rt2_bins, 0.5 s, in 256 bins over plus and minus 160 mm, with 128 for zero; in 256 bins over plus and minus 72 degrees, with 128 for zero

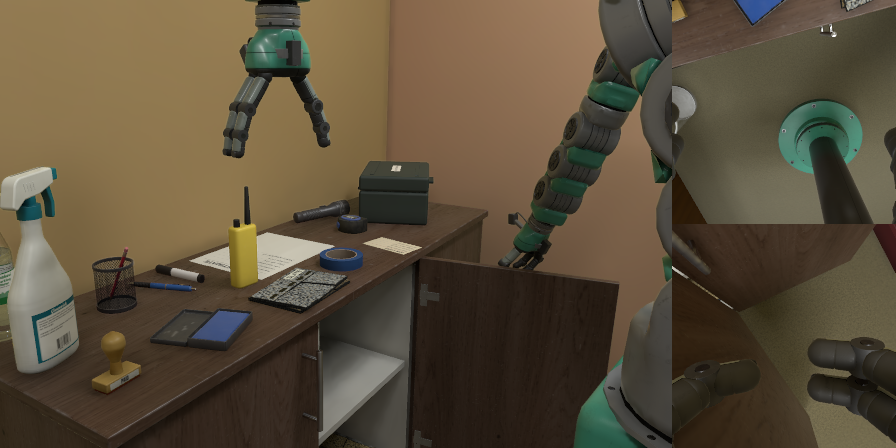R 574 -576 635, 42 -11 -90, -25 -97 0, 26, tips 0 -22 129, 12 21 131, -12 21 130. L 609 161 1026, 0 0 -100, -17 -99 0, 126, tips 0 75 145, 12 -74 147, -12 -74 147. Camera 26 721 1128, 63 -73 -26, -76 -65 0

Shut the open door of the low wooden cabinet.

0 115 200 128 128 128 136 201 128 128 128 128 128 128 128 128 128 128 128 128 128 128 128 0 128 128 128 128 128 128 128 128 128
